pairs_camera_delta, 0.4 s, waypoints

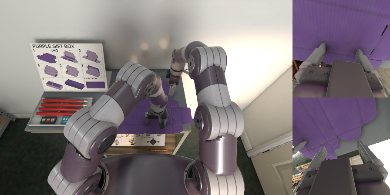R 153 -62 850, -2 59 81, 24 -78 58, 94. L 55 136 824, 0 57 82, 100 0 0, 92. Base. Head 0 55. Camera 768, 0 -57 -82

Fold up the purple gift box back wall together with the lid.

R: position x=-1 y=-2 z=+58 rotation rx=-0.9 ry=-0.2 rz=-0.1 | L: position x=-1 y=+4 z=+7 rotation rx=-0.1 ry=-0.5 rz=+0.5 grip=+1 | head pan=+0.0 tilt=+0.1
